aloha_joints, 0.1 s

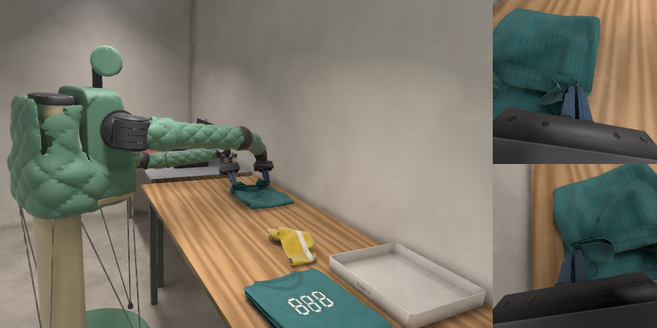R joints 86 7 -109 44 80 -110 -35, 976 -150 66, -27 -61 -74, -94 35 5, 4. L joints 54 24 -59 92 88 -74 125, 777 -83 65, -15 -65 -74, -95 30 -8, 3. Torso joints 651. Base. Camera -593 -1510 644, 70 68 -23, 71 -71 5
[0.936, 0.424, -1.030, 1.612, 1.529, -1.294, 2.173, 0.03, 1.494, 0.126, -1.897, 0.766, 1.390, -1.912, -0.612, 0.03, 0.651, 0.000, 0.000, 0.000]

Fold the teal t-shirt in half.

[0.934, 0.425, -1.030, 1.612, 1.527, -1.292, 2.170, 0.00, 1.492, 0.121, -1.899, 0.761, 1.386, -1.910, -0.616, 0.00, 0.651, 0.000, 0.000, 0.000]
